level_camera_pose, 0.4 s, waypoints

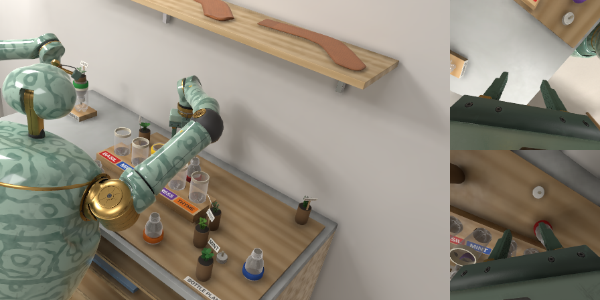R -25 809 1315, 0 100 -1, 100 0 4, 57. L -475 748 1343, 0 100 0, -30 0 -95, 68. Base. Camera 929, 8 52 85, 99 -15 0
R494702579500600499600500504057 L381687586500600500470500405068 B500500500

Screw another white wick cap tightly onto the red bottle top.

R505712592500600500584500554053
